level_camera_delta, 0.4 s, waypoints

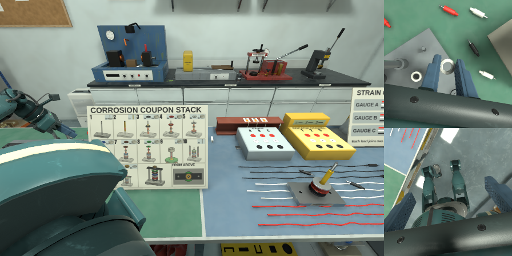R 292 54 55, 0 100 0, 72 0 -69, 110. L -508 387 533, 35 87 35, 71 -1 -71, 23. Base. Head 44 34. Camera 503, 0 56 83, 100 0 0

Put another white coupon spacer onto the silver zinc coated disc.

R500500500 L621438558499541501491 B500500500
